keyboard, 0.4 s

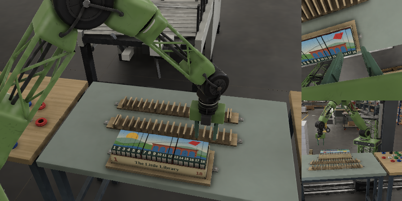R 151 771 783, 0 100 0, 97 0 -26, 50. Base. Camera 933, -3 61 79, 100 6 0

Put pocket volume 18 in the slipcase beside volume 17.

> r13
